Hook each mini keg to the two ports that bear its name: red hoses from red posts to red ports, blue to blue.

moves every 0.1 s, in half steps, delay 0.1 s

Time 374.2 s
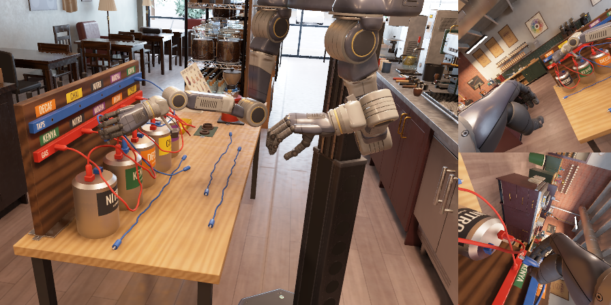C522 R408602532410540516482500402012t514533624i521559626m504559625r488554622l472555609e523594587 L534583466454588514588547492027t515474624i521433625m504432625r487432621l473430609e606588514

R472544505501498514500
R484530505501500508500
R494516503500500504500
hold
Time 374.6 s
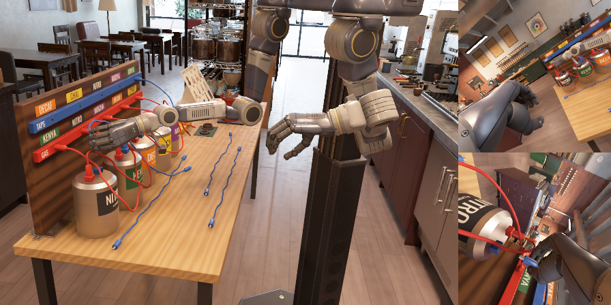C522 R400611532406530516484500401012t514533624i521559626m504559625r488554622l472555609e519594587 L534583466454588514588547492027t515474624i521433625m504432625r487432621l473430609e606588514

hold
hold
hold
hold
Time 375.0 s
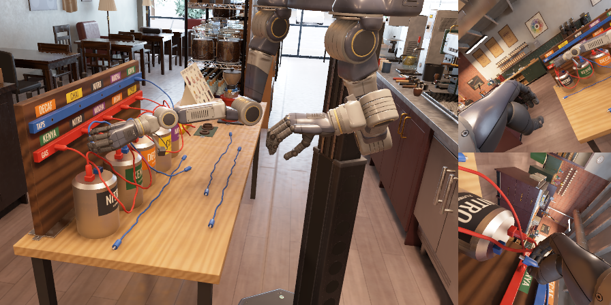C522 R400611532406529516484500401012t514533624i521559626m504559625r488554622l472555609e519594587 L534583466454588514588547492027t515474624i521433625m504432625r487432621l473430609e606588514

R506514499501500512500
R510530501502500524500
R512538501505500528500
R512534501505500528500
